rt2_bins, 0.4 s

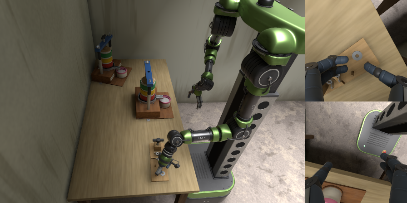R 120 -250 75, 0 0 -100, -38 93 0, 115, tips 0 -67 145, 12 65 147, -12 65 147. L 430 288 50, 0 0 -100, 68 73 0, 32, tips 0 25 129, 12 -24 131, -12 -25 131. Base. Camera 612 874 1135, -11 -73 -68, -99 10 6

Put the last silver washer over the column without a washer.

0 128 128 128 128 128 128 22 128 128 128 128 128 128 128 128 128 128 128 126 128 128 128 190 128 128 128 128 128 128 128 128 128 128 128 128
